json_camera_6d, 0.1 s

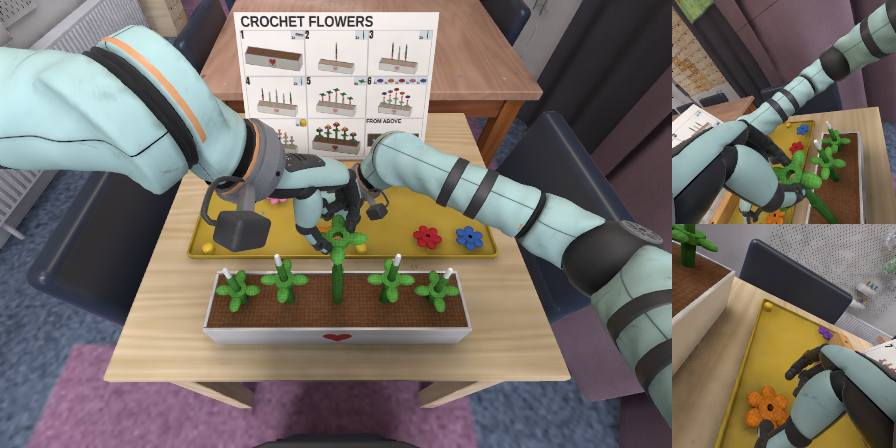R -19 11 589, -10 76 64, -92 -31 22, 35, tips 13 7 96, 13 72 98, 5 37 62. L 2 11 328, 21 71 67, -72 57 -39, 12, tips 12 -22 104, 13 -57 105, 5 -37 57. Base. Head 0 40. Camera 1254, 0 -58 -81
{"right": {"position": [-0.019, 0.011, 0.589], "rotation": [-0.368, 0.574, -0.731, -0.925, -0.308, 0.224], "gripper": 0.035, "thumb": [0.013, 0.007, 0.096], "index": [0.013, 0.072, 0.098], "middle": [0.005, 0.037, 0.062]}, "left": {"position": [0.002, 0.011, 0.328], "rotation": [0.663, 0.401, -0.633, -0.720, 0.575, -0.390], "gripper": 0.012, "thumb": [0.012, -0.022, 0.104], "index": [0.013, -0.057, 0.105], "middle": [0.005, -0.037, 0.057]}, "base": [0.000, 0.000, 0.000], "head": [-0.001, 0.698]}

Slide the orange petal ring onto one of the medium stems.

{"right": {"position": [-0.018, 0.021, 0.603], "rotation": [-0.368, 0.574, -0.732, -0.925, -0.308, 0.224], "gripper": 0.033, "thumb": [0.013, 0.009, 0.094], "index": [0.013, 0.071, 0.096], "middle": [0.006, 0.037, 0.062]}, "left": {"position": [0.002, 0.020, 0.339], "rotation": [0.663, 0.401, -0.632, -0.720, 0.574, -0.390], "gripper": 0.000, "thumb": [0.012, -0.025, 0.103], "index": [0.013, -0.053, 0.104], "middle": [0.005, -0.037, 0.056]}, "base": [0.000, 0.000, 0.000], "head": [-0.001, 0.698]}
